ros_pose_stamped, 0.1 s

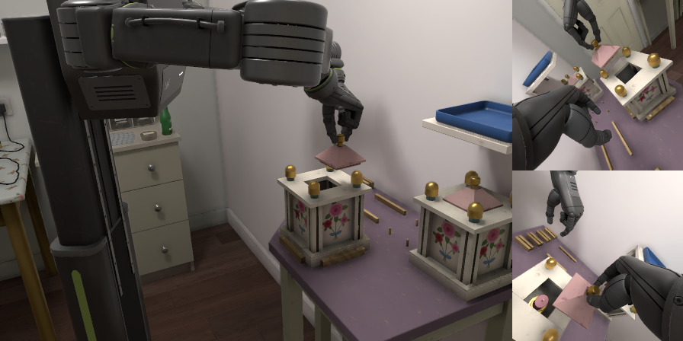R 451 -7 268, 0 -1 -100, 87 49 0, 5, tips 13 27 104, 13 52 105, 6 38 53, -9 36 47, -18 35 43. L 468 180 222, 0 0 -100, -42 91 0, 19, tips 13 -17 104, 13 -62 105, 5 -36 62, -8 -34 56, -18 -33 50. Base. Camera 352 -877 555, -8 92 -37, 100 6 -6
right_pose: {position: {x: 0.4512, y: -0.0074, z: 0.2683}, orientation: {x: 0.503, y: 0.864, z: -0.003, w: 0.003}}
right_gripper: {position: 0.0051}
right_thumb: {thumb_x: 0.0129, thumb_y: 0.0273, thumb_z: 0.1040}
right_index: {index_x: 0.0129, index_y: 0.0524, index_z: 0.1048}
right_middle: {middle_x: 0.0058, middle_y: 0.0376, middle_z: 0.0528}
right_ring: {ring_x: -0.0088, ring_y: 0.0356, ring_z: 0.0472}
right_little: {little_x: -0.0184, little_y: 0.0354, little_z: 0.0430}
left_pose: {position: {x: 0.4682, y: 0.1796, z: 0.2218}, orientation: {x: -0.214, y: 0.977, z: 0.001, w: 0.002}}
left_gripper: {position: 0.0195}
left_thumb: {thumb_x: 0.0133, thumb_y: -0.0170, thumb_z: 0.1041}
left_index: {index_x: 0.0128, index_y: -0.0617, index_z: 0.1055}
left_middle: {middle_x: 0.0054, middle_y: -0.0364, middle_z: 0.0623}
left_ring: {ring_x: -0.0084, ring_y: -0.0340, ring_z: 0.0556}
left_little: {little_x: -0.0177, little_y: -0.0332, little_z: 0.0498}
base: {forward: 0.0000, left: 0.0000, turn_left: 0.000}

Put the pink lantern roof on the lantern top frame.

right_pose: {position: {x: 0.4194, y: 0.0276, z: 0.2397}, orientation: {x: 0.520, y: 0.854, z: -0.002, w: 0.002}}
right_gripper: {position: 0.0000}
right_thumb: {thumb_x: 0.0140, thumb_y: 0.0401, thumb_z: 0.1000}
right_index: {index_x: 0.0146, index_y: 0.0396, index_z: 0.1006}
right_ring: {ring_x: -0.0090, ring_y: 0.0358, ring_z: 0.0470}
right_little: {little_x: -0.0179, little_y: 0.0349, little_z: 0.0436}
left_pose: {position: {x: 0.4683, y: 0.1798, z: 0.2216}, orientation: {x: -0.214, y: 0.977, z: 0.001, w: 0.002}}
left_gripper: {position: 0.0198}
left_thumb: {thumb_x: 0.0138, thumb_y: -0.0167, thumb_z: 0.1040}
left_index: {index_x: 0.0127, index_y: -0.0614, index_z: 0.1054}
left_middle: {middle_x: 0.0054, middle_y: -0.0365, middle_z: 0.0625}
left_ring: {ring_x: -0.0084, ring_y: -0.0340, ring_z: 0.0550}
left_little: {little_x: -0.0174, little_y: -0.0332, little_z: 0.0499}
base: {forward: 0.0001, left: 0.0001, turn_left: 0.000}
